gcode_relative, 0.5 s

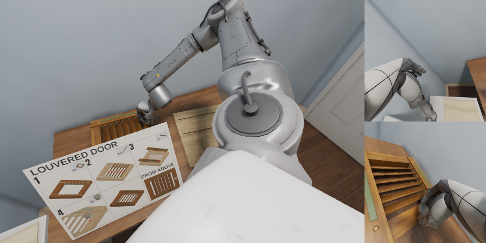R 552 -384 66, 0 0 -100, 100 0 0, 29, tips 15 28 134, 26 73 135, 7 73 135, -11 44 71. L 583 304 578, 0 0 -100, -100 0 0, 104, tips 9 10 133, 25 -112 135, 6 -113 135, -11 -113 131. Base. Head -54 50. Camera 101 -63 690, 38 -52 -77, -81 -59 0

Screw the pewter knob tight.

T1 G91 G1 X0.0 Y0.0 Z0.0 A0.0 B0.0 C0.0 S9.2
T1 M100 (thumb) 0.1 10.6 -2.9
T1 M100 (index) -1.0 -4.9 -1.0
T1 M100 (middle) 0.0 -4.9 -1.8
T1 M100 (ring) 0.0 0.0 -3.1
